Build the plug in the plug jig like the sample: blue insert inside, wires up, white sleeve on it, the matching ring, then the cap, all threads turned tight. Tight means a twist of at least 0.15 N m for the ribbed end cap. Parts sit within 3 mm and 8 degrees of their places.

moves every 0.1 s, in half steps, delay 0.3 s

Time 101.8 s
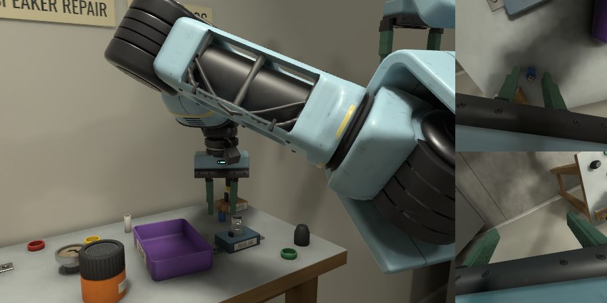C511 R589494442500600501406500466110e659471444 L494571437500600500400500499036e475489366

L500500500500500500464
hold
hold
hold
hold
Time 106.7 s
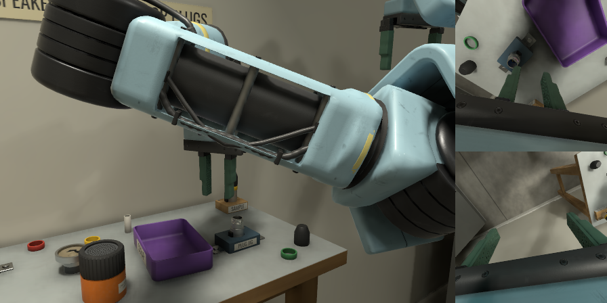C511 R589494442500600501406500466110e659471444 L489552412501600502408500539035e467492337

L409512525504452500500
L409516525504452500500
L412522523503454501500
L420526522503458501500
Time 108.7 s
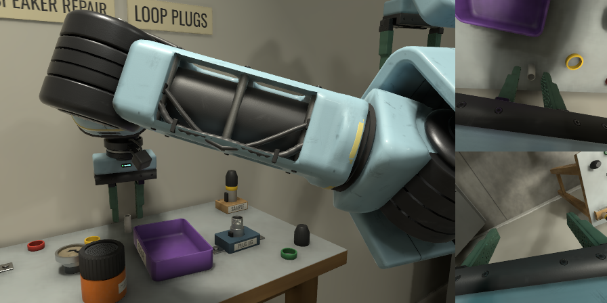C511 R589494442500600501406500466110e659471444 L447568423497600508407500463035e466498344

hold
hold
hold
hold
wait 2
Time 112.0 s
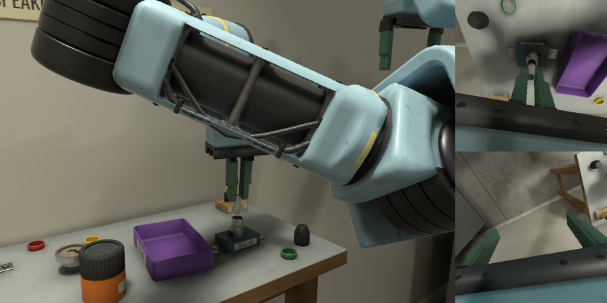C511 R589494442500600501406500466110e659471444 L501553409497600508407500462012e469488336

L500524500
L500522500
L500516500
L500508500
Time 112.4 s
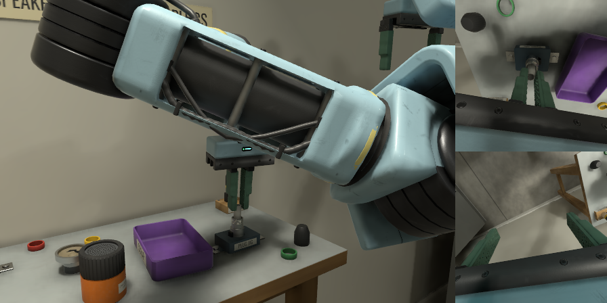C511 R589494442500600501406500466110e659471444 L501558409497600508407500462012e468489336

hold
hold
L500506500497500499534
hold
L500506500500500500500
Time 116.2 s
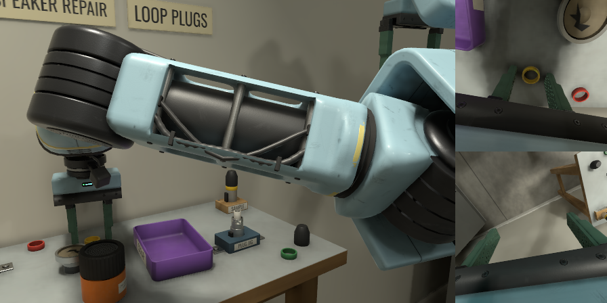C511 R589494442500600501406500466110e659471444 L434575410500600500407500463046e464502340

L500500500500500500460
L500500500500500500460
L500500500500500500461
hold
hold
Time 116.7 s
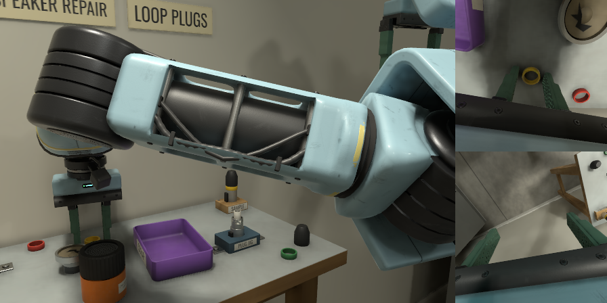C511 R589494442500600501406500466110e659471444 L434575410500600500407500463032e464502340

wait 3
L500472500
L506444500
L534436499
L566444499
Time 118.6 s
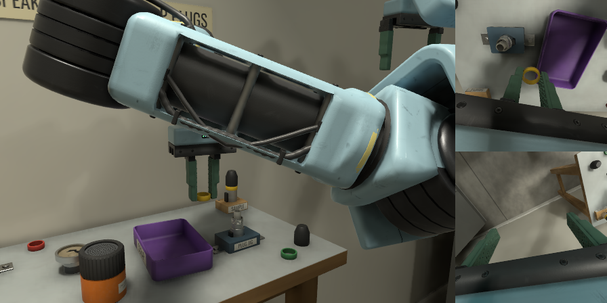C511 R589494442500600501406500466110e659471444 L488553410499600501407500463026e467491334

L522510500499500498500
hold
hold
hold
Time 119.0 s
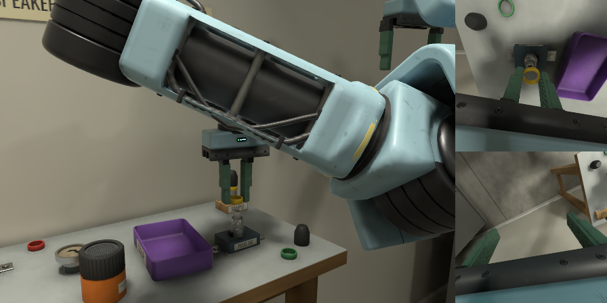C511 R589494442500600501406500466110e659471444 L500555410500600500407500463026e469486339

L500516496511500506500
L502530490524500512500
L501526493531500511500e482542456
L501518497528500510500
L501512502518500506500
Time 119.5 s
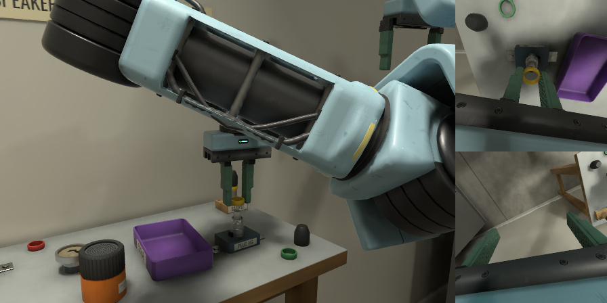C511 R589494442500600501406500466110e659471444 L501556410499600503407500462026e469487338

L499508503505504502500
L499506503497518503500
L499504503492534508500
L499504503484544504500
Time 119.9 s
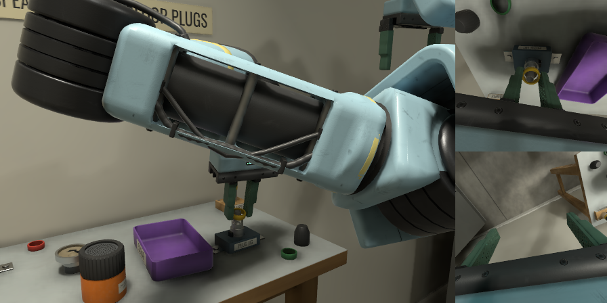C511 R589494442500600501406500466110e659471444 L501561409491597522407500462026e466494331

L499504503476546499500
L498504501470544495500
L500502500471544493500
L500502500483538496500
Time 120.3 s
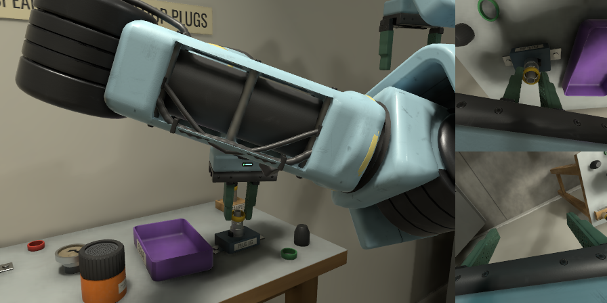C511 R589494442500600501406500466110e659471444 L501562409493598518401496485026e467493333

L501502497496528500500
L501502497500516500500
hold
hold
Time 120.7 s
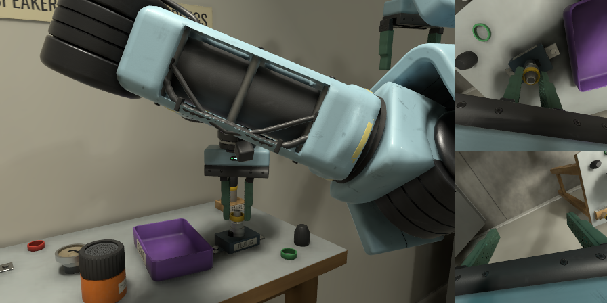C511 R589494442500600501406500466110e659471444 L501563409500600500401500517026e468489341

hold
L500510500
L499518498
L500516500
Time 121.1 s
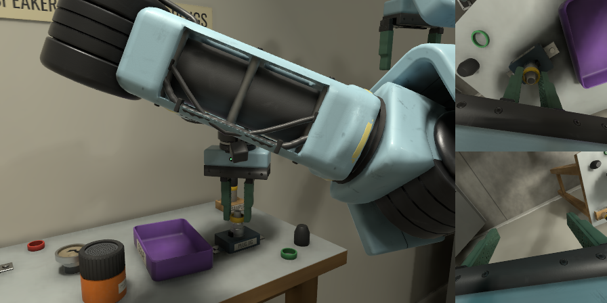C511 R589494442500600501406500466110e659471444 L501563409500600500403500524026e468490341

L500510500
hold
L500502500
hold
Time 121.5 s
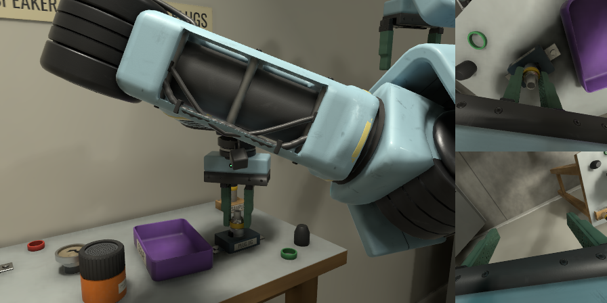C511 R589494442500600501406500466110e659471444 L501566409500600500403500524026e468490341

hold
L498502501500500500522
hold
hold
L500502500
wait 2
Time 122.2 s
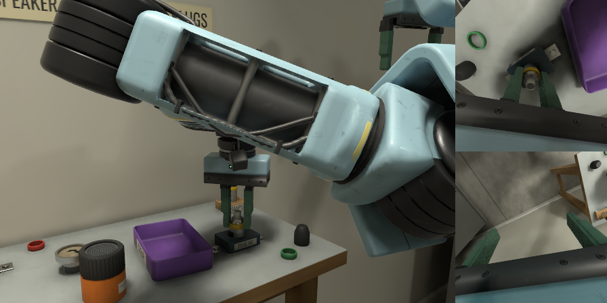C511 R589494442500600501406500466110e659471444 L501566409500600500403500524026e468491341

hold
hold
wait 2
L500468500500496500500
L504438498500490500500
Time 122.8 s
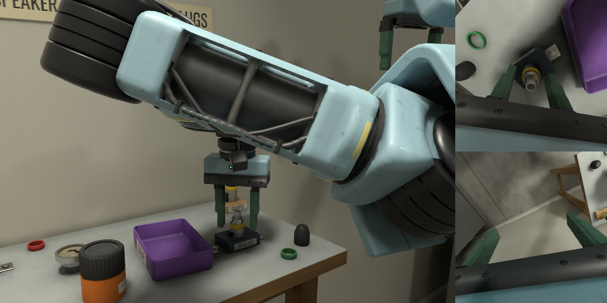C511 R589494442500600501406500466110e659471444 L501566409500600500403500524048e468491341

L523428499500484500500e512474497
L548438500498478501500
L574470500498476501500
L593504501500476500500
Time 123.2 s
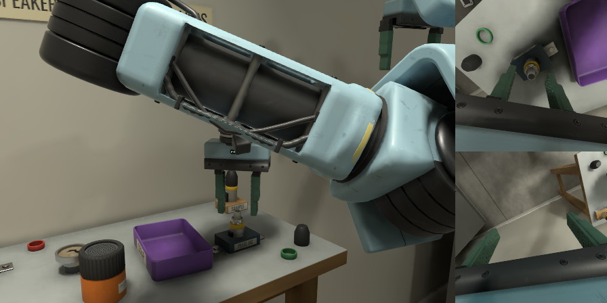C511 R589494442500600501406500466110e659471444 L502557409500600501402500519048e469488340

L595528500500478500500
L584538500499480498500
L559540502501484497500
L535538501501488497500
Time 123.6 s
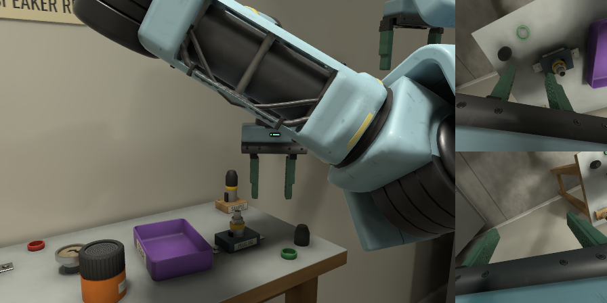C511 R589494442500600501406500466110e659471444 L519553409499600500400499501048e474479346

L514522498
L504508500500498500500
hold
L500500500
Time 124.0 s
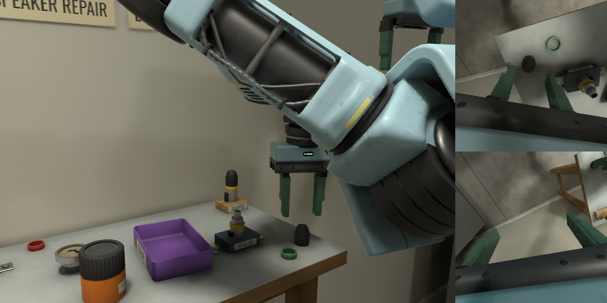C511 R589494442500600501406500466110e659471444 L530561409500600500401500490048e480474358

L500502500e491510499
L500522500e485526511
L501542502e486536523
L501550502e491530525
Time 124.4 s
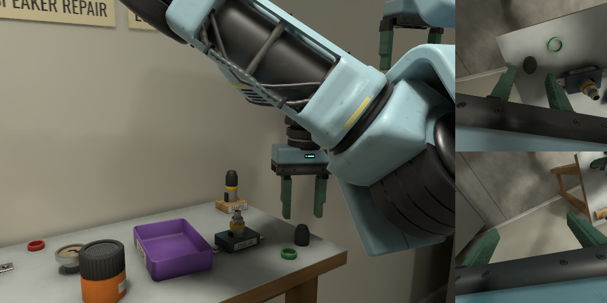C511 R589494442500600501406500466110e659471444 L530561409500600500401500489048e481474359

L503548501e497522525
L503538501e498520520
L500524500e494520511
L500510500
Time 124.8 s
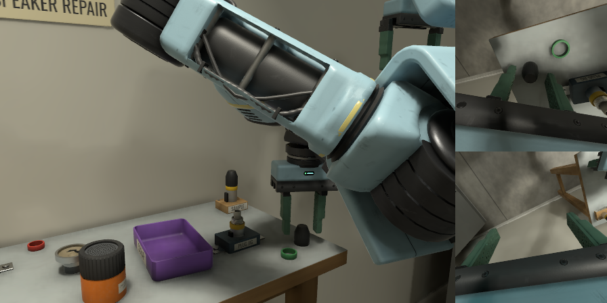C511 R589494442500600501406500466110e659471444 L531570409500600500401500490048e478480363

hold
L500502500
hold
L500502500500500500460
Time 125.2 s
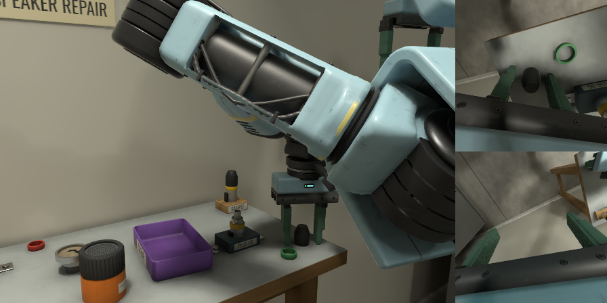C511 R589494442500600501406500466110e659471444 L531575409500600500401500490048e477484366

L500502500500500500460
L500502500500500500460
L498502501500500500468
hold
hold
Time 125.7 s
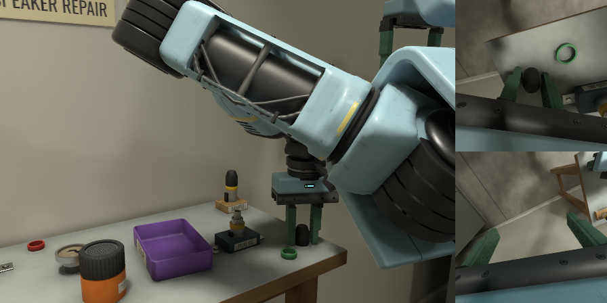C511 R589494442500600501406500466110e659471444 L531575409500600500401500489028e477484366

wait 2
L489482500500484500500
L478462500500466500500
L470452500500448500500
L465454499500434500500
L461460499500428500500
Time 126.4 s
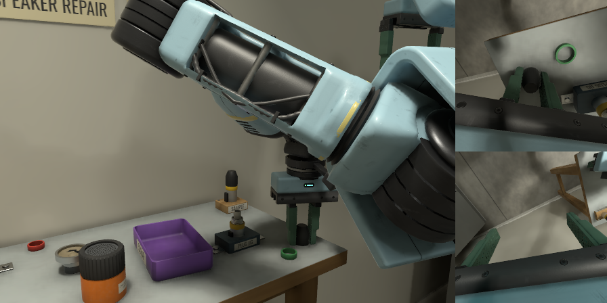C511 R589494442500600501406500466110e659471444 L530573409500600500401500485027e477483364

L459462500500428500500e490494454
L456464499500428500500e489500457
L454464499500428500500
L452468500500428500500
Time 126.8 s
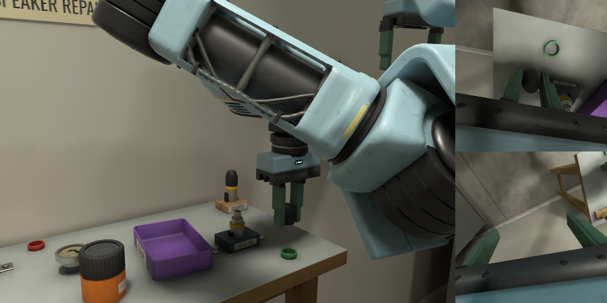C511 R589494442500600501406500466110e659471444 L522563409500600500419500441027e475480354

L452472500500430500500
L448476500500428500500
L448486500500430500500
L459506500500436500500
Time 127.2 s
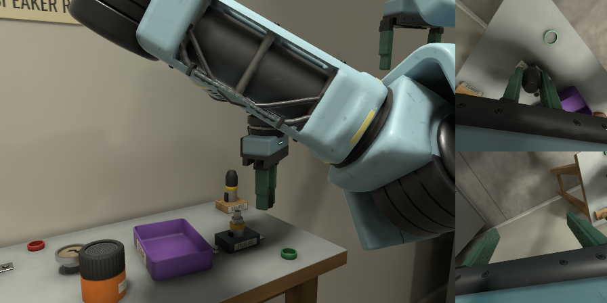C511 R589494442500600501406500466110e659471444 L512555409500600500462500407027e474479345

L474520500500446500500e495510493
L487516501500470500500
hold
hold
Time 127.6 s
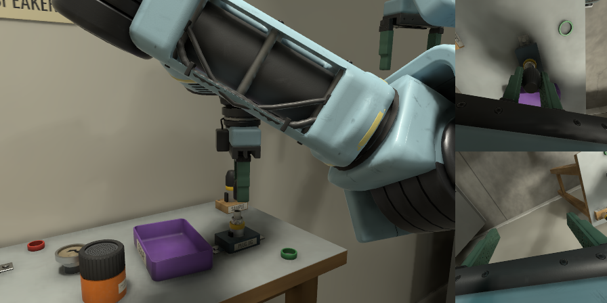C511 R589494442500600501406500466110e659471444 L502553409500600500514500401027e473480339

hold
L504514500497500514500
L508528503494500526500
L508526503491500530500
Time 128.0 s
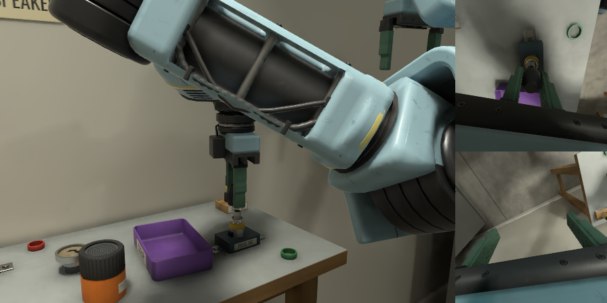C511 R589494442500600501406500466110e659471444 L500555409500600500527500404027e472481339

L503518501492500527500
L499512498496500517500
L499508498
L497506499498506501500
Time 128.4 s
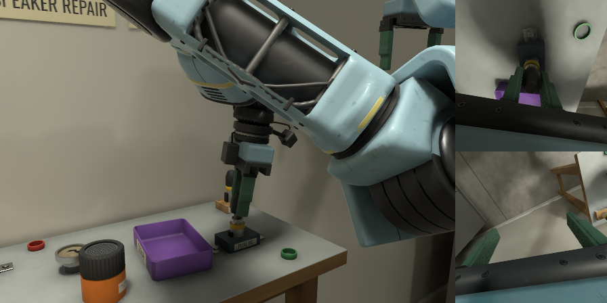C511 R589494442500600501406500466110e659471444 L501560409482598495527500404027e477475348

L496504500496516500500
L497502499496526495500
L499502498495532489500
L499502498497538482500
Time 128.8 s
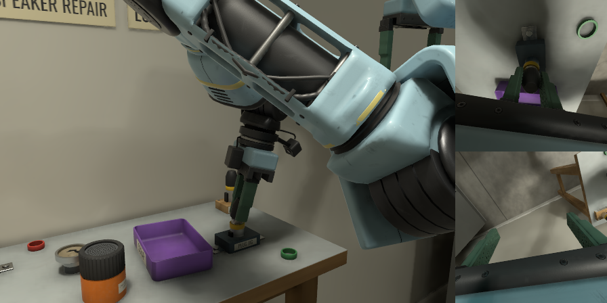C511 R589494442500600501406500466110e659471444 L501562409477597494524499403027e480472352

L498502501499544477500
L500504500502546473500
L500504500503544475500
L501504502503540486500
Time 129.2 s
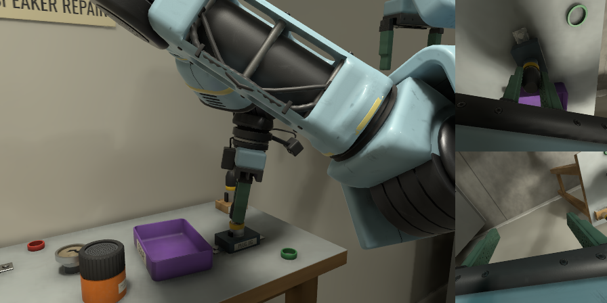C511 R589494442500600501406500466110e659471444 L501562409486599496497496400027e476476348

L503504501500536496500
L502504499500522500500
L500502500
hold
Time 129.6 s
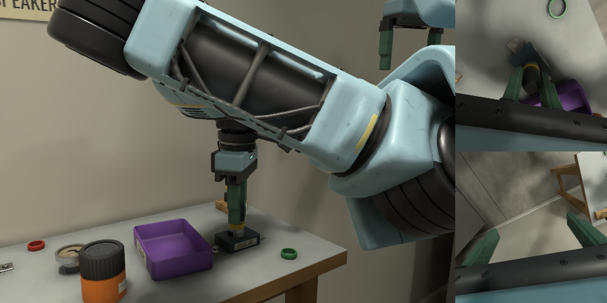C511 R589494442500600501406500466110e659471444 L501563409500600500465500406027e470485341

hold
L500502500500524500500
L500502500500552500500
L500502500500580500500
L500502500500602500500e491520499
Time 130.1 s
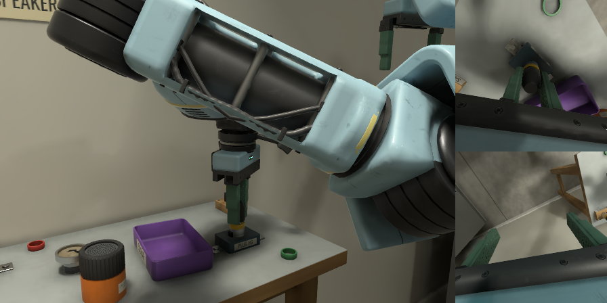C511 R589494442500600501406500466110e659471444 L501563409500600500459500409027e470485341

L500502500501612502500
L500502500499614503500
L498502501499614503500
L497502499498614501500
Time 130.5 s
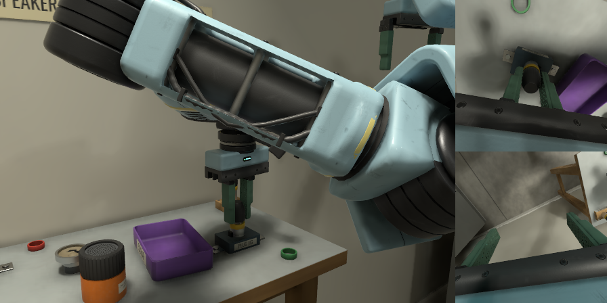C511 R589494442500600501406500466110e659471444 L501563409500600500416500446027e469488341

L497502499500614500500e493518499
L498502501501614502500
L498502501499614503500
L498502501499614503500
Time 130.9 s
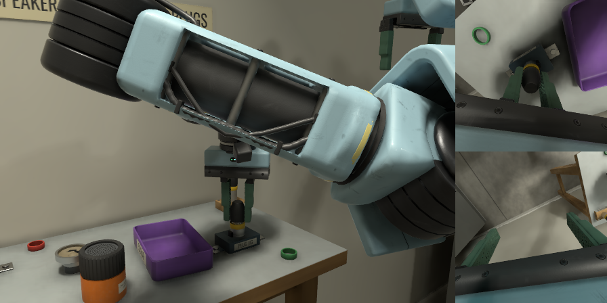C511 R589494442500600501406500466110e659471444 L501563409500600500404500529027e468490341

L496502502502614504500
L496502502502614504500e496514500
L496502502501614502500
L496500502501614502500
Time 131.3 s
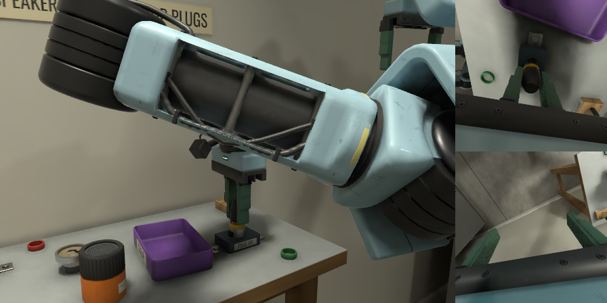C511 R589494442500600501406500466110e659471444 L501563409501600499461501592027e467493341

L497500503502614504500
L499500503502614504500
L499500503501614502500e496510500
L499500503503614501500
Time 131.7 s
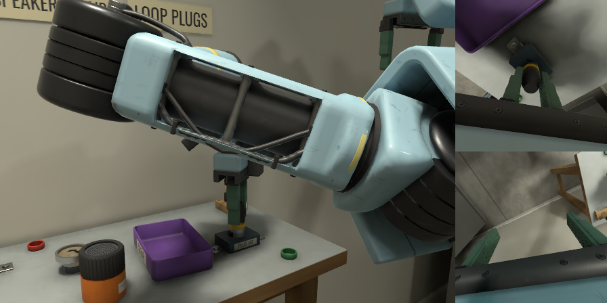C511 R589494442500600501406500466110e659471444 L501563409501600499545500589027e466495341

L499502503503614501500
L499500503503606501500
L499500503501566502500
hold
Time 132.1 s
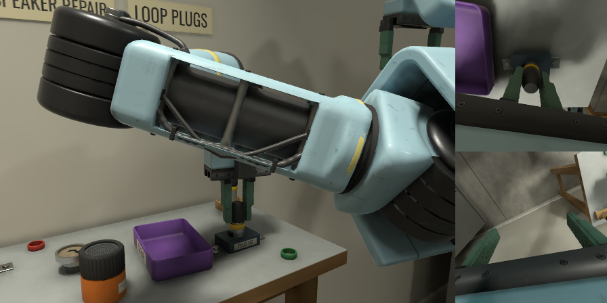C511 R589494442500600501406500466110e659471444 L501563409500600499597500523027e466497341

L499500503503504501500
hold
hold
L499500503502498499510
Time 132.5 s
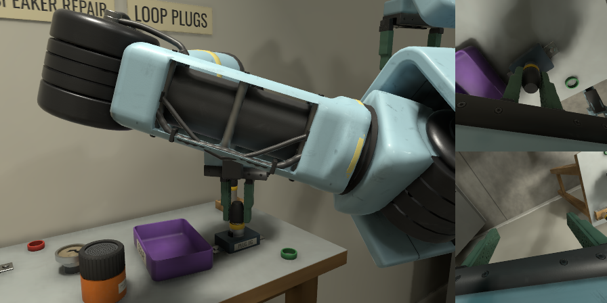C511 R589494442500600501406500466110e659471444 L501563409500600499596500473027e466497341

L499500503502498499508
hold
hold
L500500500500496500500
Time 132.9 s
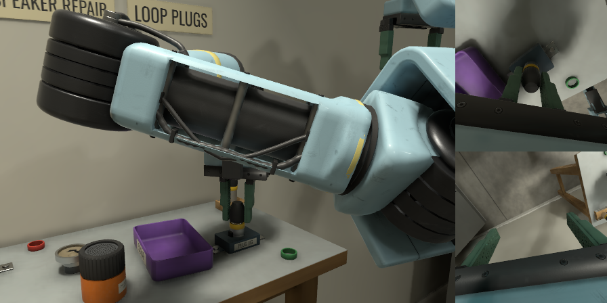C511 R589494442500600501406500466110e659471444 L501563409500600500596500472036e465498341

L500500500500476500500
L500500500500452500500
L500500500500424500500e500498500
L500500500500400500500
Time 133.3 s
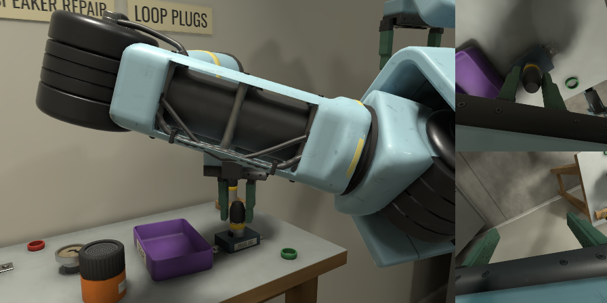C511 R589494442500600501406500466110e659471444 L501563409500600500596500474035e465498341

L500500500500390500500
L500498500499388498500e502494499
L499498498499388498500
L499498498500390500500
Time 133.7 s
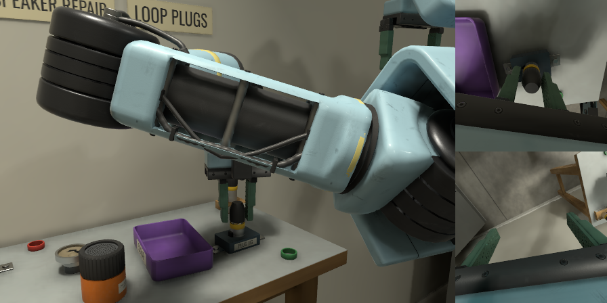C511 R589494442500600501406500466110e659471444 L500563409500600500596500528035e466497341

L500498500500390500500e502492499
L500498500502390499500
L500500500502388499500
L502500499499388498500
